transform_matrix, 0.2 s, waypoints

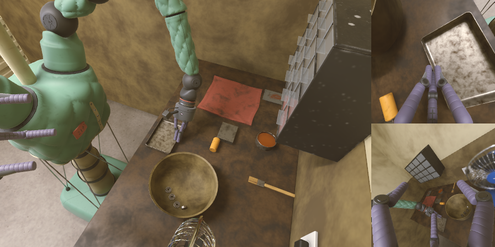R 438 -251 478, 83 55 -7, 54 -84 -12, 102. L 516 112 22, 0 -56 -83, -100 0 0, 7. Camera 726 -358 767, -22 58 -78, 92 38 2
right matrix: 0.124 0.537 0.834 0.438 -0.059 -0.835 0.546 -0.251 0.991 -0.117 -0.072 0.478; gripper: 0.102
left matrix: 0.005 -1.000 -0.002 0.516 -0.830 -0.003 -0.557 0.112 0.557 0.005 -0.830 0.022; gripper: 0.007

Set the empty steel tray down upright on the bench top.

right matrix: 0.123 0.537 0.834 0.438 -0.059 -0.835 0.547 -0.251 0.991 -0.116 -0.071 0.478
left matrix: 0.006 -1.000 -0.003 0.516 -0.830 -0.003 -0.558 0.112 0.558 0.006 -0.830 0.021; gripper: 0.017
